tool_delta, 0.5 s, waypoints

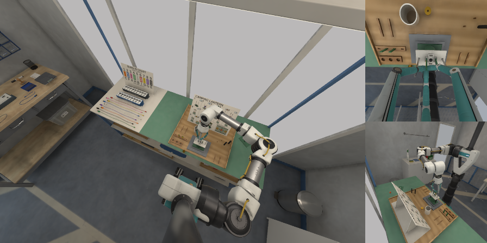R 134 955 351, -8 98 -19, 60 -11 -79, 0, tips 0 -5 199, 6 5 199, -4 2 199. Base. Camera 1132, 0 88 48, 100 0 0

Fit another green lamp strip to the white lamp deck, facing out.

R501500504500500500500t501510496i487489494m508495496 B500500500
